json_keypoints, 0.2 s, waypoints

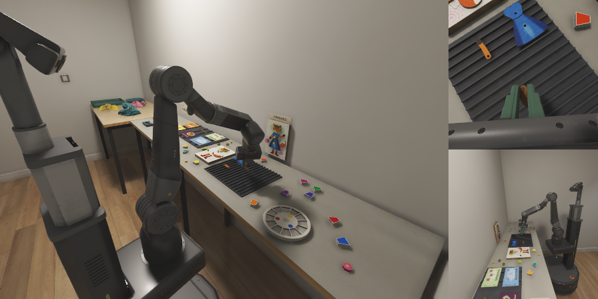R 523 -24 871, 30 37 -88, 78 -63 0, 12. Base. Camera -177 -565 1342, 65 64 -40, 70 -72 -1
{"arm": {"points": [487.1, -68.8, 976.7, 510.6, -14.3, 871.3, 535.2, -34.2, 871.2]}, "base": [0.0, 0.0, 0.000]}

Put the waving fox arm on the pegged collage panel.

{"arm": {"points": [506.6, -24.8, 988.3, 529.0, 29.7, 882.8, 551.7, 13.0, 882.8]}}
